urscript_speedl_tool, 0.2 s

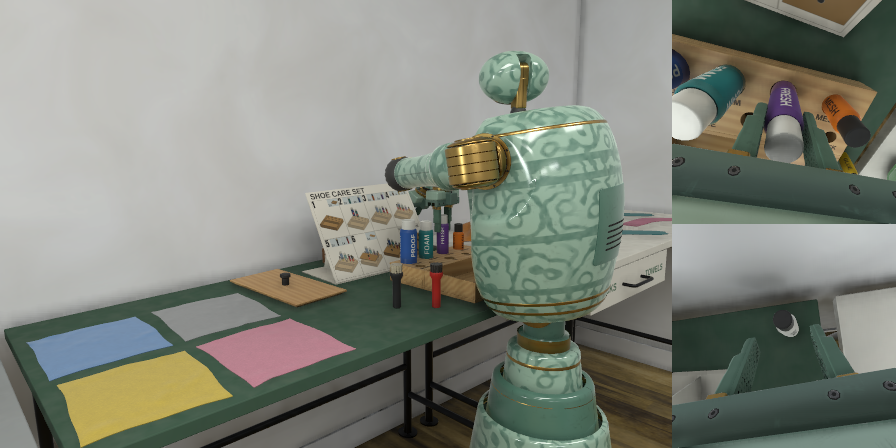R 268 354 2038, -38 84 38, 73 2 68, 56. L 328 326 1680, 0 100 0, 76 0 65, 36. Base. Camera 466, -1 18 98, 100 3 0

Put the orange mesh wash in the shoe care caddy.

speedl(in_tool([0.000, 0.000, 0.000, 0.00, 0.00, 0.00]), a=5) # right
rq_move(126) # right
speedl(in_tool([-0.002, 0.000, 0.026, 0.00, 0.00, 0.00]), a=5) # left
rq_move(181) # left
set_base([0.000, 0.000, 0.00])
